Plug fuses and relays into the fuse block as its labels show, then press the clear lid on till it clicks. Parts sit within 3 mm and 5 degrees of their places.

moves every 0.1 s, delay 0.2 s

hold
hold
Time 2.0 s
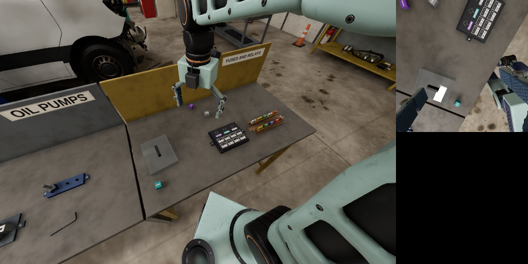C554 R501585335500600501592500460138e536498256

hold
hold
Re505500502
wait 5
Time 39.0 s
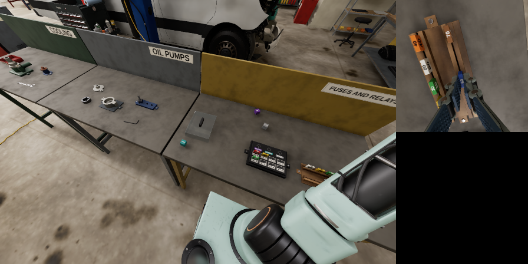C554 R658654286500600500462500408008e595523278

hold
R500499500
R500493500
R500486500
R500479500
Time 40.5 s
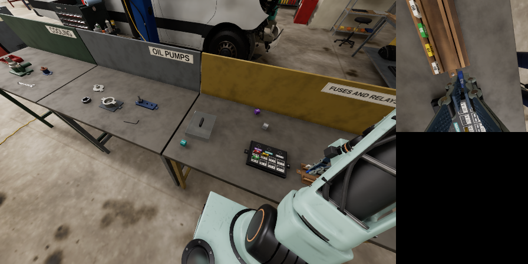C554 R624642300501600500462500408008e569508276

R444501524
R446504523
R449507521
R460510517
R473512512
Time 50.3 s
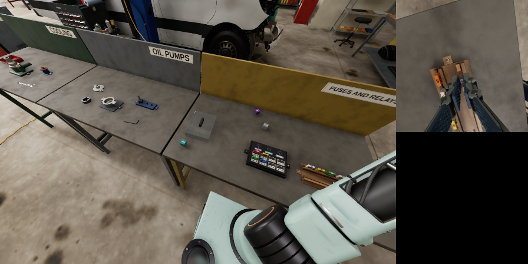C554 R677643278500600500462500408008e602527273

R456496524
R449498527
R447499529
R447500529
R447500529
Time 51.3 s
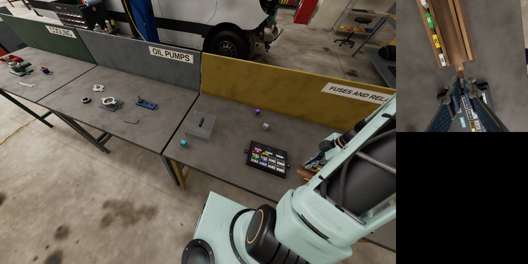C554 R626642306501600500462500408008e572510279

R452507526
R463510521
R474512514
R487508508
R495503503
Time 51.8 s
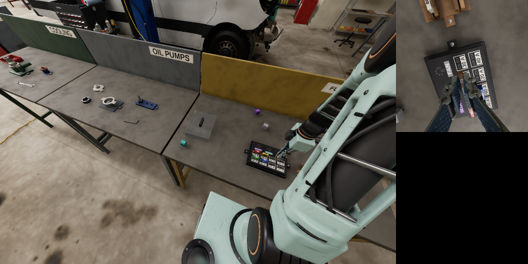C554 R601646320501600500462500408008e559509283

R500500500500500500500
hold
hold
hold
hold
R500502500
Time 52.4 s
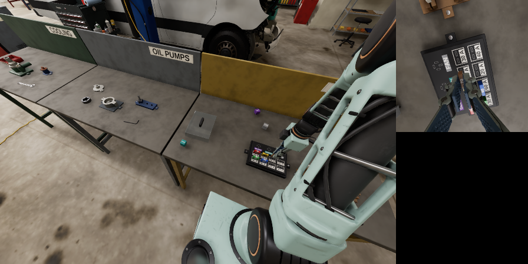C554 R599647321500600500462500408008e558509284

R499504499
R499505499
R500505500
R500505500
R500505500
hold
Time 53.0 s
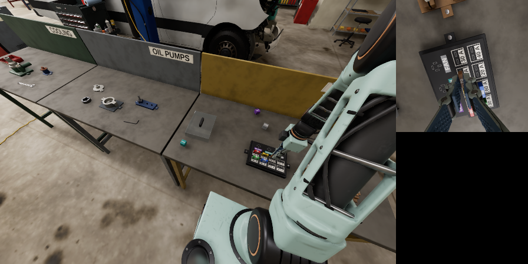C554 R599649321500600500462500408008e559510285

hold
R500506500
R500509500
R500511500
R500512499
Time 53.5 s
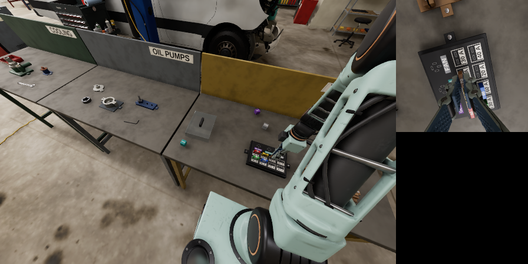C554 R599651321500600500462500408008e560510287

R500515500
R500516500
R500514499
R500512499
R500506499
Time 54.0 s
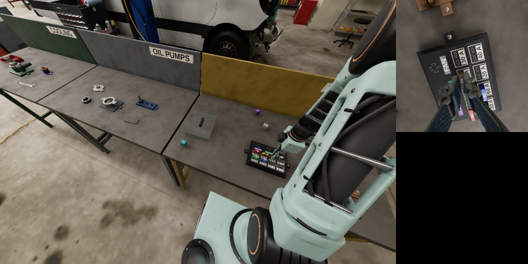C554 R600652322501600501462501408008e561511288

R500499499
R500497499
hold
hold
R500500500500500500500
hold
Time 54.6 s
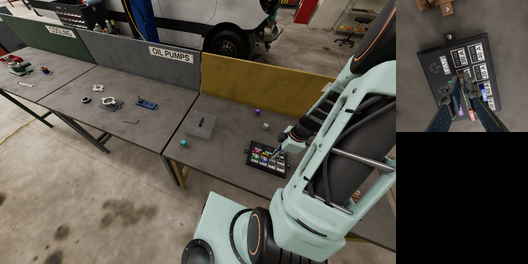C554 R599652321500600500462501408008e560511287

hold
hold
R500500499500500500510
hold
hold
hold
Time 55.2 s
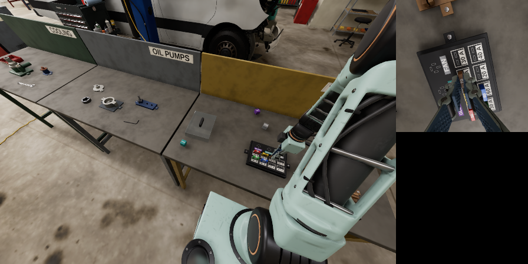C554 R599652321500600500462501408015e560511287

R500495500
R500484500
R505478499499500500506
R519485495
R535493490
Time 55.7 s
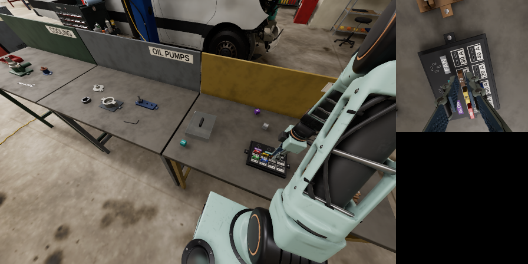C554 R599649320501600500462501408018e559509285

R549497486
R555498483
R557500482501500500500
R559501482
R559502482500500500500
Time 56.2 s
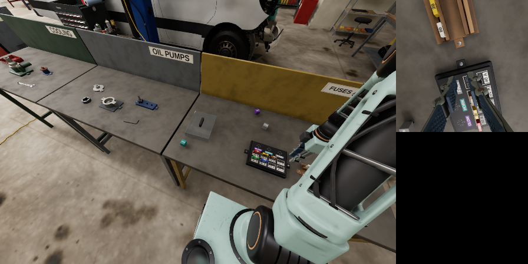C554 R619644314500600499462499408024e568511283

R553504484
R545505487
R532508490
R515514495
R503517499
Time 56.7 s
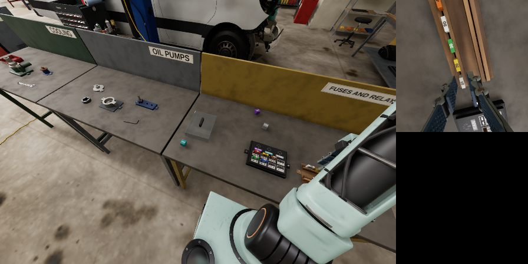C554 R651646305499600500462499408024e588521284

R499514501
R499511500
R500507500
R500503500
hold
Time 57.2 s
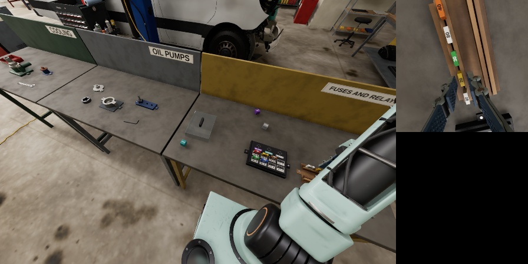C554 R653653304500600500462500408024e591525286

hold
R500500501
R500501502500500500476
hold
hold
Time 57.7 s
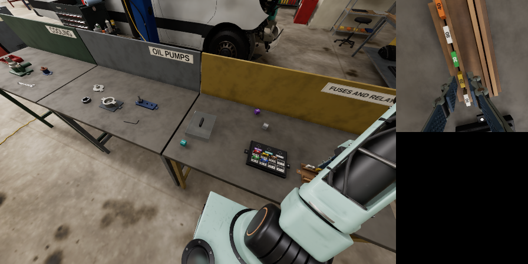C554 R653653304500600500462500408024e591525286

hold
hold
hold
hold
hold
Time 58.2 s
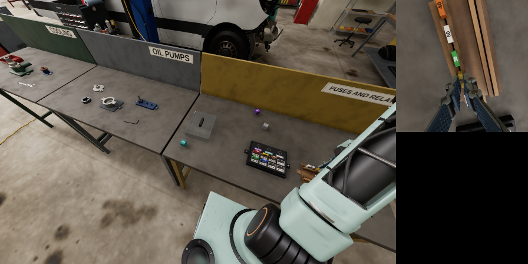C554 R653654304500600500462500408008e591525286

R500498500
R500493500
R500486500
R500479500
R497476501
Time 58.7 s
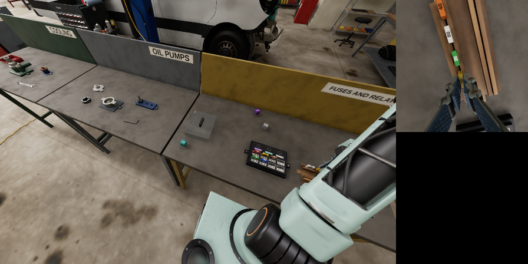C554 R653650304500600500462500408008e590523285

R484481503
R468490504
R453494506
R443496508
R439499509
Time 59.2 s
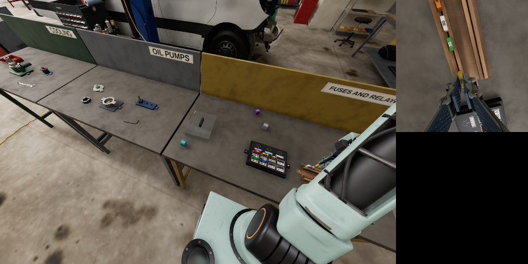C554 R640642306500600500462500408008e578515282

R440501508
R439504508
R440506508
R450510507
R461513505
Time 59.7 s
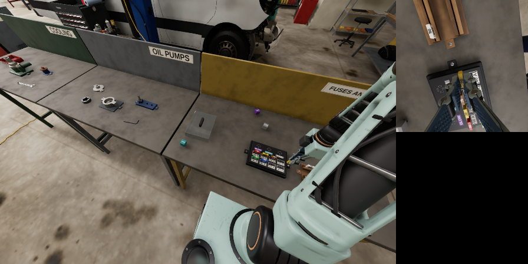C554 R607643311501600500462500408008e561506278

R479509503
hold
R500500500
R501500500500500500500
hold
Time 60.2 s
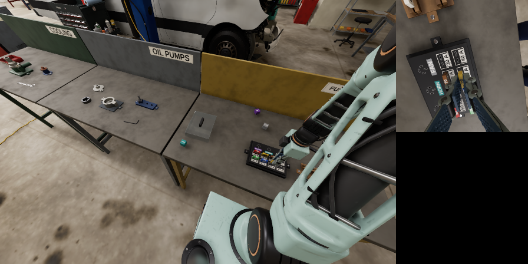C554 R596647312500600500462500408008e557506279

hold
R500502500
R499504501
R499505501
R500505500
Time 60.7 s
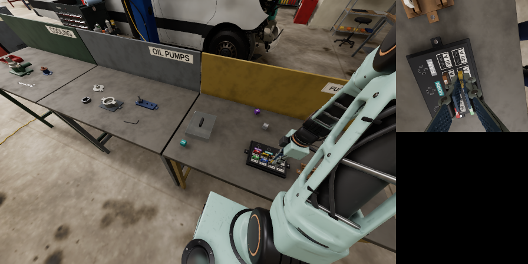C554 R596648313500600500462500408008e557506279

R501505500
R500504500
R500504500
hold
hold
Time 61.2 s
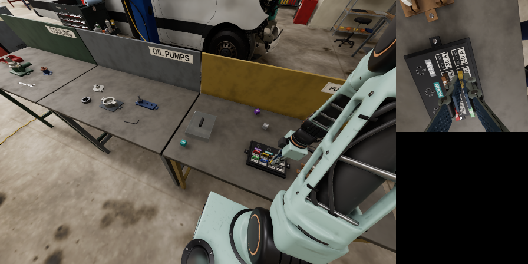C554 R596650313500600500462500408008e558507281

R500506500
R500509500
R500511500
R500512500
R500515500
R500517500
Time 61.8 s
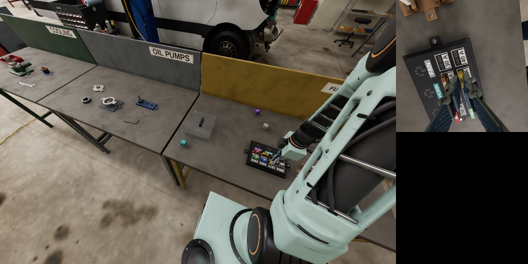C554 R596651313500600500462500408008e560508283

R500514500
R500512500
R500506500
R500499500
R500497500
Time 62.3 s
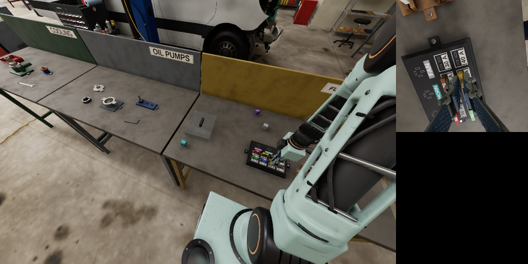C554 R596652313500600501462501408008e560508283

hold
hold
R500500500
hold
hold
hold
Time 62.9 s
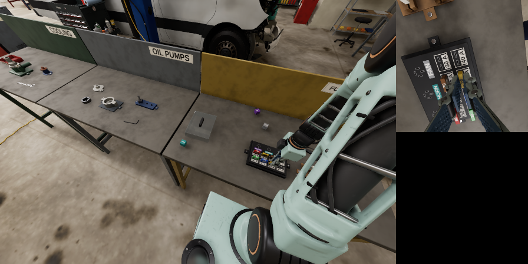C554 R596652313500600500462500408008e559508283

R500500500500500500510
hold
hold
hold
R500495500
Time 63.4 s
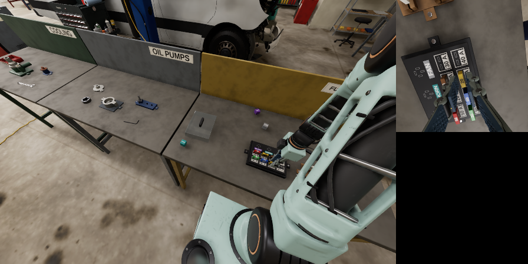C554 R596652313500600500462500408018e559508282

R500484500
R503478499500500500506
R513485497
R525494496
R538498494
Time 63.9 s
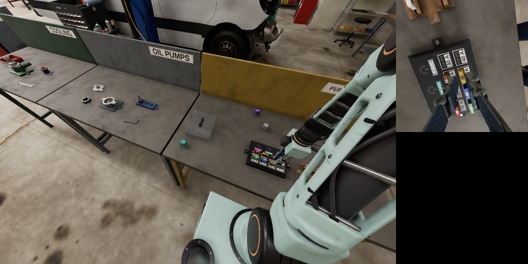C554 R599645312500600500462501408024e558505278

R546498492
R551499490
R554500490
R554501491
R554501491
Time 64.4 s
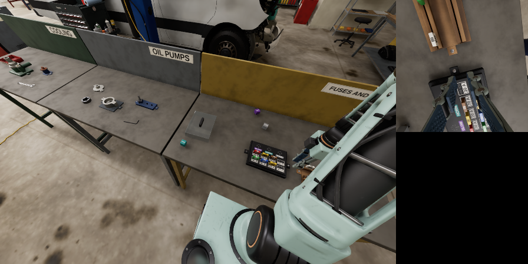C554 R624644307500600500462500408024e570510280

R552500491
R552501490
R550502491
R546503492
R535504494
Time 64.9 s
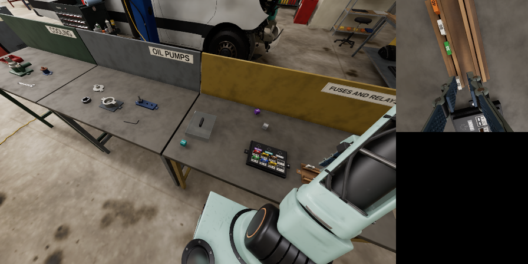C554 R653644302500600499462499408024e587520283

R523507496
R510513498
R502517500
R500515500
R499511500
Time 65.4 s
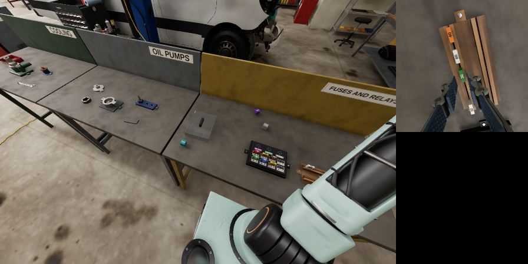C554 R664650300500600500462500408024e596527284

R500507500
R500503500
hold
hold
R500500500500500500476
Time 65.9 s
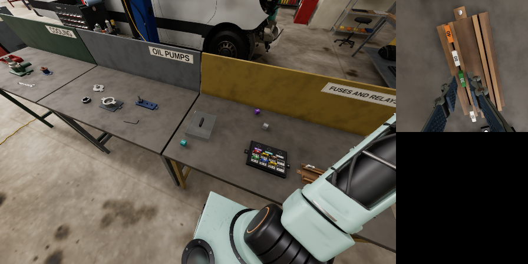C554 R664653300500600500462500408024e597529284

hold
hold
hold
hold
hold
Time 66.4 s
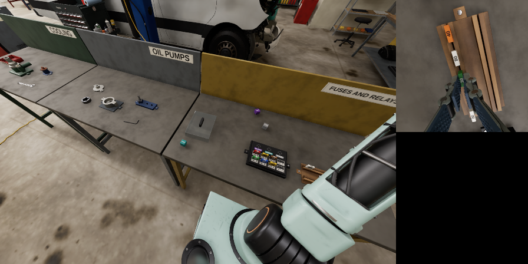C554 R664653300500600500462500408008e597529284

R500499500
R500494500
R500488500
R500480500
R499475500
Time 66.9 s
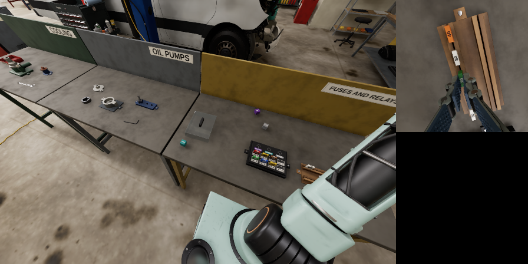C554 R664651300500600500462500408008e596528284

R488480504
R473489509
R457495513
R447496516
R442498518
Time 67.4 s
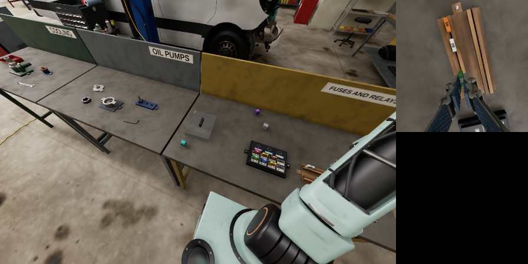C554 R652642304501600500461500408008e586519282

R442500518
R441503518
R443506517
R449511515
R460513511
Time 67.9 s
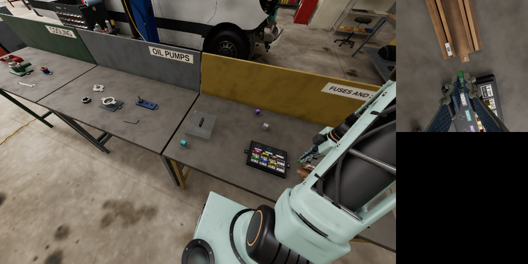C554 R620643314501600500462500408008e567510282

R477509507
hold
R500501500
hold
hold
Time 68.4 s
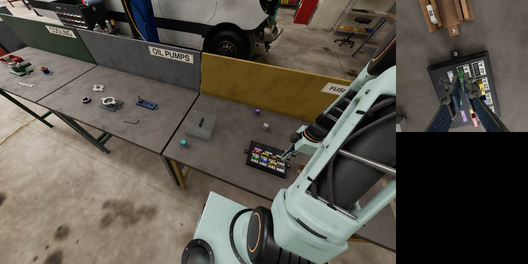C554 R609647317500600500462500408008e563510284

hold
R500502501
R500504501
R500505500
R500505499
R500505500
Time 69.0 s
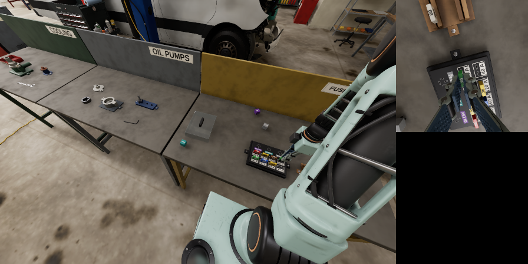C554 R609648317500600500462500408008e564511285

R500505500
hold
hold
R500506500
R500508500
hold
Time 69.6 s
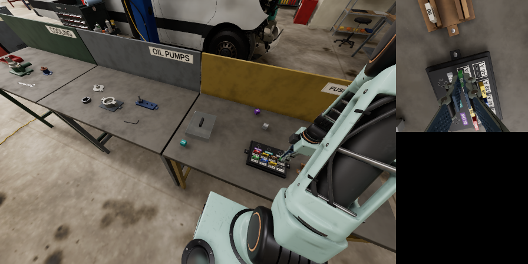C554 R609649317500600500462500408008e565511286

hold
R500508500
R500510500
R500512500
R500515500
R500517500
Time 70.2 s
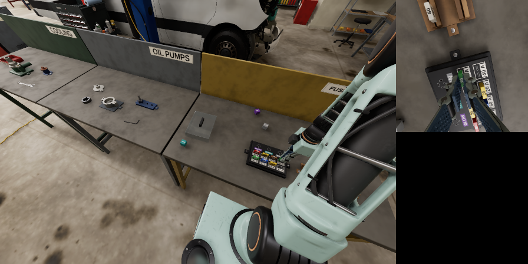C554 R609650317500600500462500408008e565512287

R500518500
R500516500
R500513500
R500507500
R500500500
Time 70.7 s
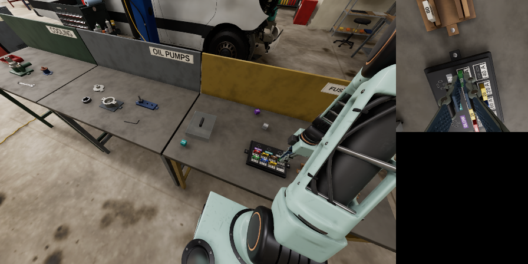C554 R610651318500600500462501408008e566512288

R500498500
hold
hold
R500500500
hold
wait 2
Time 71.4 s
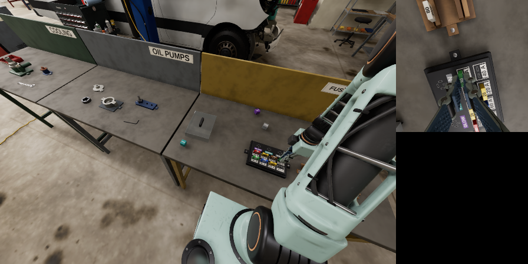C554 R609651317500600500462500408008e565512286

R500500500500500500510
hold
hold
hold
R500496500
R500485500
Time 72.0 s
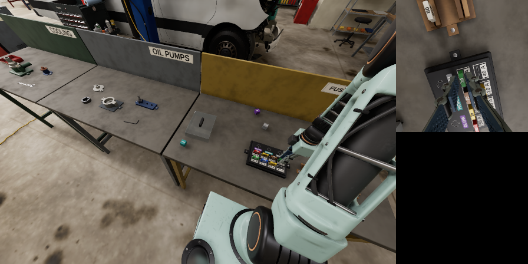C554 R609651317500600500462500408018e565512286

R504479499500500500506
R515485495
R529493491
R542498486
R552498483
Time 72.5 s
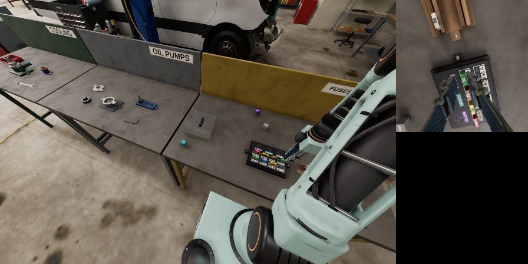C554 R613644316500600500462500408024e564509283

R557499481
R559500480
R561501479
R559501480
R561500480
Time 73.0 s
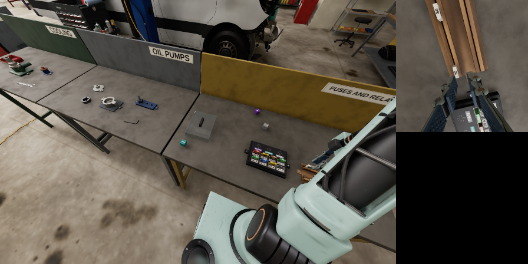C554 R643644305500600500462500408024e579516283

R558501481
R557502481
R549503484
R539504487
R525508492
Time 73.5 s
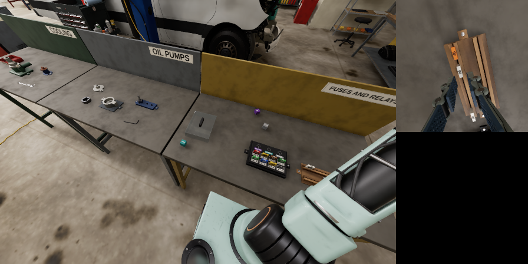C554 R677644294499600499462499408024e603532280

R511513496
R503516499
R500515500
R500512500
R500507500
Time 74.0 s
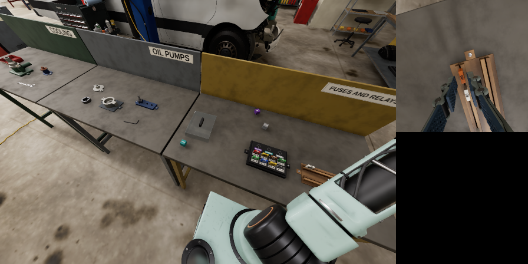C554 R684650291500600500462500408024e608538279

R500503500
hold
hold
R500500500500500500476
hold
hold
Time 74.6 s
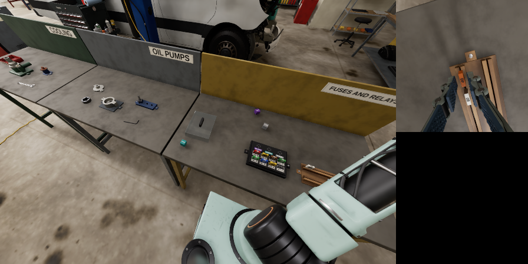C554 R684653291500600500461500408024e609539279

hold
hold
hold
hold
R500495500
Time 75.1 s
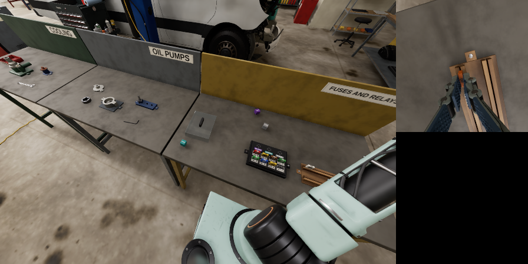C554 R684653291500600500461500408008e609539279

R500488500
R499480500
R499475501
R492479502
R481488504
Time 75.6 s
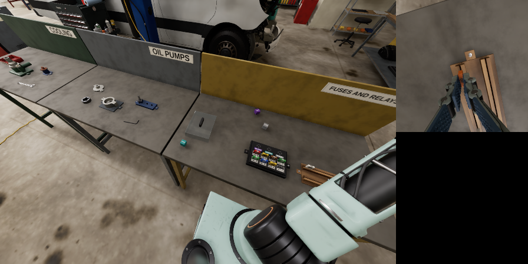C554 R684646291501600500462500408008e607535279

R468494507
R458496509
R451498511
R448499511
R447499512
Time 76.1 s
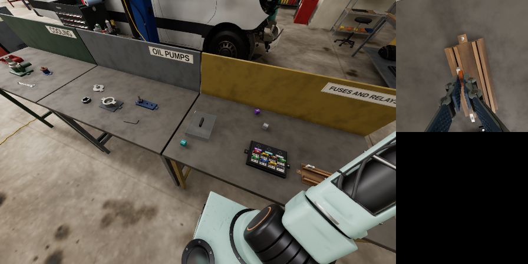C554 R671641294501600500461500408008e597526279

R448499511
R447500511
R446500512
R447500511
R447501511
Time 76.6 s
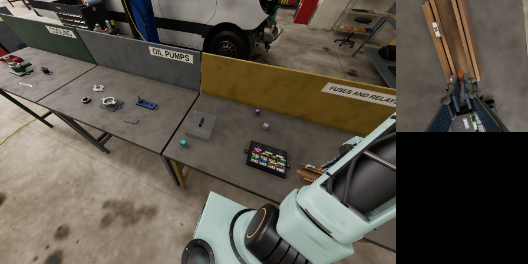C554 R639641301501600500462500408008e576512279

R449503511
R453506510
R461511508
R471513506
R484510504
